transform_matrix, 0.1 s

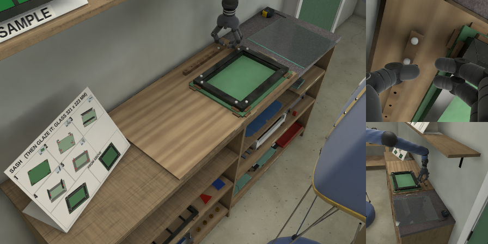R 816 -596 65, 0 0 -100, -98 -18 0, 21, tips 0 -23 159, 15 21 160, -15 21 160. Base. Camera 162 823 1124, 37 -58 -73, -84 -54 0
matrix: 0.177 -0.984 -0.005 0.816 -0.984 -0.177 0.001 -0.596 -0.002 0.004 -1.000 0.065; gripper: 0.021; thumb: 0.000 -0.023 0.159; index: 0.015 0.021 0.160; middle: -0.015 0.021 0.160
base: 0.000 0.000 0.000

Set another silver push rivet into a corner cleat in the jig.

matrix: 0.178 -0.984 0.003 0.848 -0.984 -0.178 -0.002 -0.584 0.003 -0.002 -1.000 0.057; index: 0.015 0.020 0.160
